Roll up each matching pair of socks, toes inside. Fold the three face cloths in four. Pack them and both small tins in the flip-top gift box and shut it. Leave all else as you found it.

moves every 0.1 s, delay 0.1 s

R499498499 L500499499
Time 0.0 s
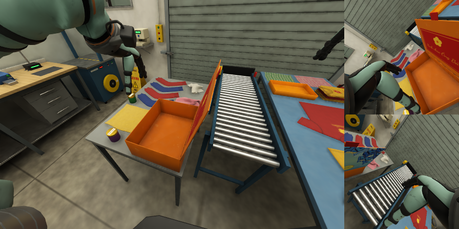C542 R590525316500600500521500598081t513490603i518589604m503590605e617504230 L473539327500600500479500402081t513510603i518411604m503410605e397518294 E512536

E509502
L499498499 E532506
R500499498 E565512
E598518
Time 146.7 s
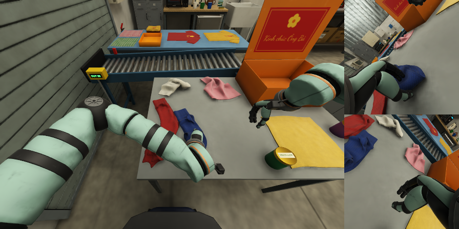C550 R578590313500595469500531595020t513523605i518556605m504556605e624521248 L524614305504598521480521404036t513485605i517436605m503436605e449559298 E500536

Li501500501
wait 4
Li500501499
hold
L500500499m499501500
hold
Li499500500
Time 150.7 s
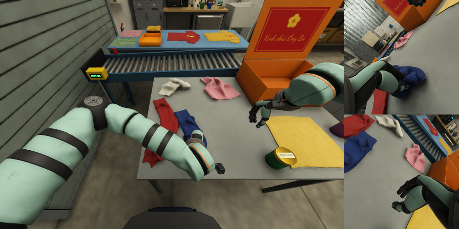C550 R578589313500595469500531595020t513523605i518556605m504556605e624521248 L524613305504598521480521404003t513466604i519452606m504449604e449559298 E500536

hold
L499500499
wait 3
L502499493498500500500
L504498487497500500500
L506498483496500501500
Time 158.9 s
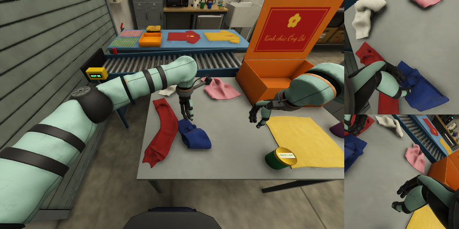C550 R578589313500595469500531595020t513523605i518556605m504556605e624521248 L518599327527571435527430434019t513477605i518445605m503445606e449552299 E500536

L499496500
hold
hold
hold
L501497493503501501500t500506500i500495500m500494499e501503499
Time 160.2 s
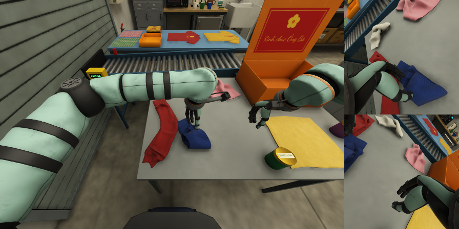C550 R578590313500595469500531595020t513523605i518556605m504556605e624521248 L521596316512591461524459412039t513487605i518435605m503435605e447546299 E500536

L506495481513505504500
L505496483512505504500
L504498485512504503500
L505501487512504502500e512499498
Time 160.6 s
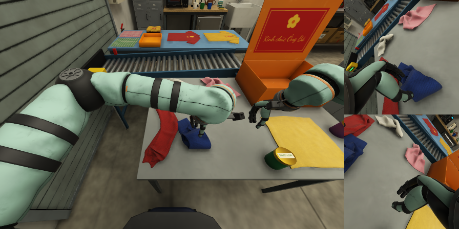C550 R578590313500595469500531595020t513523605i518556605m504556605e624521248 L524595309505597478519477405039t513487605i518435605m503435605e452540299 E500536

L505505489512505502500
L504509490513505502500
L504513491512504501500
L503514493510503501500
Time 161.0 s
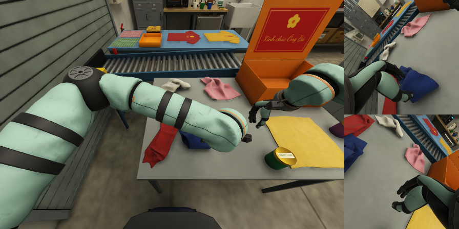C550 R578590313500595469500531595020t513523605i518556605m504556605e624521248 L526597304500600499512499401039t513487605i518435605m503435605e457539297 E500536

L502514495507503501500
L501514497504502500500
L499513498503500500500
L499513499
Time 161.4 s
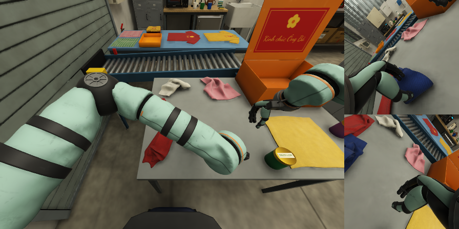C550 R578590313500595469500531595020t513523605i518556605m504556605e624521249 L527603303499600510508510401039t513487605i518435605m503435605e461542297 E500536

L499512499501500500500
L499512499501500500500
L499511499501500500500
L499508500501500500500
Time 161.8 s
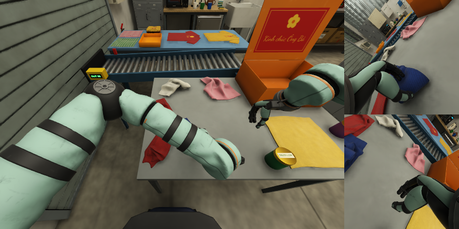C550 R578590313500595469500531595020t513523605i518556605m504556605e624521249 L527610303499599512508512401039t513487605i518435605m503435605e463546296 E500536

L499506500
L499503499
hold
Lm500499501
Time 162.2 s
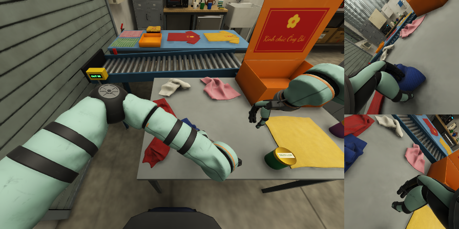C550 R578590313500595469500531595020t513523605i518556605m504556605e624521249 L527614303499599513508513401039t513487605i518434605m503435605e463548296 E500536

Li500500501
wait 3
Lt500495500i500506500m500505500
hold
Lt500495500i500507500m500505500
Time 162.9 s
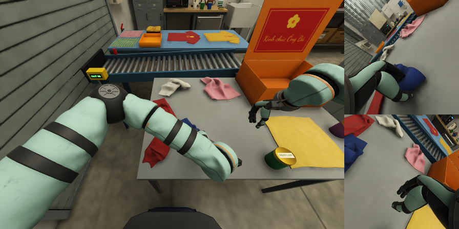C550 R578590313500595469500531595020t513523605i518556605m504556605e624521249 L527614303499599513508514401035t513485605i517437606m503436605e463548296 E500536

Lt500495500i500507500m500505500
Li500508500m500505500
Lt500496500i500508499m500505500
Lt500495500i500508499m500505500
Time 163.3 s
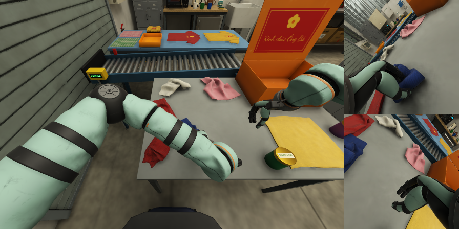C550 R578590313500595469500531595020t513523605i518556605m504556605e624521249 L527614303499599513508513401024t513480605i517445606m503442605e463548296 E500536

Lt500495500i500507500m500505500
Lt500495500i500506500m500506500
Lt500495500i500507500m500506500
Lt500494500i500508499m500506500
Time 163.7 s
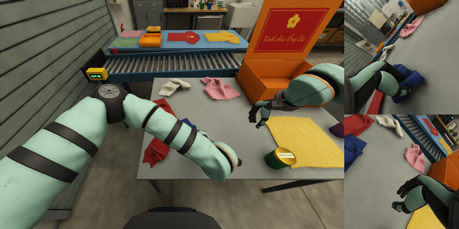C550 R578590313500595469500531595020t513523605i518556605m504556605e624521249 L527614303499599513508513401013t513475605i517451606m503447606e463548296 E500536

Lt500494499i500508498m500506499
Lt500492499i500508497m500506499
Lt500496499i500503499m500506499
Lm500506500
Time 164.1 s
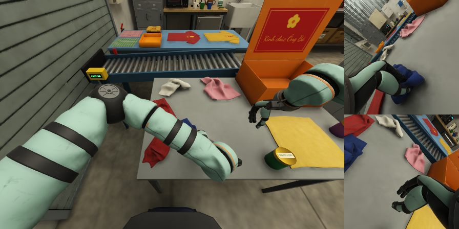C550 R578590313500595469500531595020t513523605i518556605m504556605e624521249 L527614303499599513508513401007t513474606i518456606m503453606e463548296 E500536

Lm500506500
Lm500505499
Lt501480493i498512495m501507496
Lt504465484i497521489m501511492
L499500499t506457474i497528483m501515490
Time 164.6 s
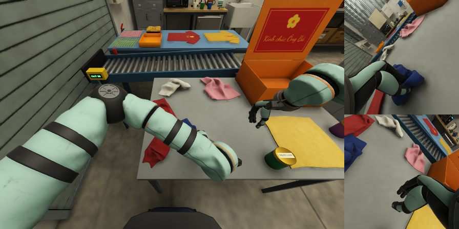C550 R578590313500595469500531595020t513523605i518556605m504556605e624521249 L527614303499599513508513401005t513474605i517457606m503456606e463548296 E500536

Lt506458475m502514491
hold
hold
hold
L499498499t506458475m502515492
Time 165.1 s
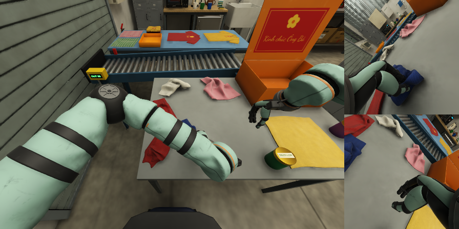C550 R578590313500595469500531595020t513523605i518556605m504556605e624521249 L527614303499599513508513401003t513472605i518457606m503456605e463548296 E500536

hold
L499499499
Li496529483m502515491
hold
hold
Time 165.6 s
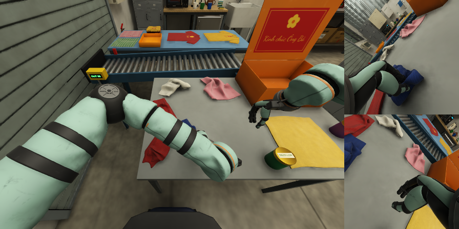C550 R578590313500595469500531595020t513523605i518556605m504556605e624521249 L527614303499599513508513401002t513471605i518456606m503456606e463548296 E500536

Lm502516491
L499500499
hold
L499499499t505457474i496529482
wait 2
L504497494498500500500
L509496489496500499500
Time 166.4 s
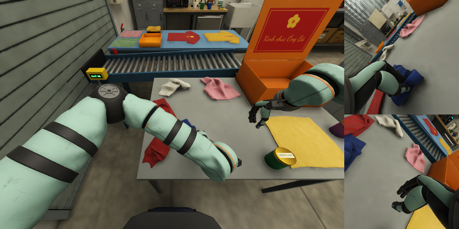C550 R578590313500595469500531595020t513523605i518556605m504556605e624521249 L527614303499599513508513401002t513472605i518457606m503457606e463548296 E500536

L510494488494500499500
L509493490493500499500
L506491496492499499500
L502489501490499499500
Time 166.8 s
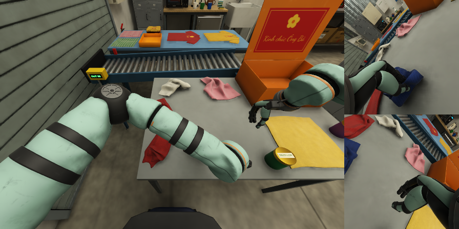C550 R578590313500595469500531595020t513523605i518556605m504556605e624521249 L532611299500600503509503400002t513472605i518457606m503457606e466547295 E500536

L500487504489498498500
L500487506488497498500
L500487507488497498500
L500488508488497498500
